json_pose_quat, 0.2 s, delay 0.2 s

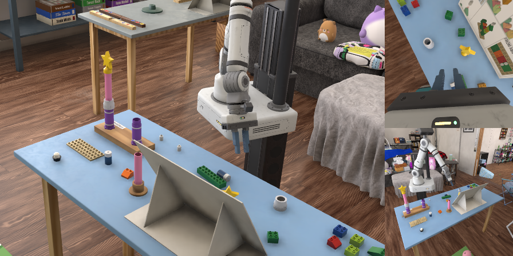R 270 442 163, 4 40 -92, 100 -6 2, 21. Camera 1112 1711 1035, -40 -79 -47, -90 44 5
{"arm": {"position": [0.270, 0.442, 0.163], "rotation": [0.134, -0.710, -0.674, -0.155], "gripper": 0.021}}

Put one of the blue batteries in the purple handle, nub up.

{"arm": {"position": [0.273, 0.426, 0.161], "rotation": [0.068, -0.522, -0.831, -0.179], "gripper": 0.061}}
